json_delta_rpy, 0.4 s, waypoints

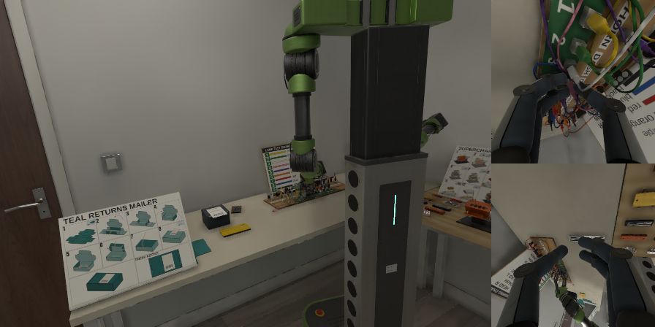R 364 -516 237, 24 32 -92, -94 -17 -31, 16, tips 0 -17 145, 12 16 147, -12 16 147. L 484 42 55, 47 -17 -87, 80 50 33, 5, tips 0 9 146, 12 -17 147, -12 -10 145. Base. Camera -911 641 604, 96 -16 -23, -18 -98 -9

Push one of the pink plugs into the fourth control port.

{"right": {"position": {"x": 0.5, "y": -0.5, "z": -0.3}, "thumb": {"thumb_x": 0.0, "thumb_y": 0.1, "thumb_z": 0.0}, "middle": {"middle_x": 0.0, "middle_y": -0.2, "middle_z": 0.6}}, "left": {"position": {"x": -1.0, "y": -9.7, "z": 0.2}, "rotation": {"roll": 0.5, "pitch": 0.2, "yaw": 0.6}, "grip": 0.00, "thumb": {"thumb_x": 0.0, "thumb_y": -10.4, "thumb_z": -4.5}, "index": {"index_x": 0.0, "index_y": 0.1, "index_z": 0.0}, "middle": {"middle_x": 0.0, "middle_y": 19.8, "middle_z": -10.0}}, "base": {"forward": 0.1, "left": -0.1, "turn_left": 0.0}}
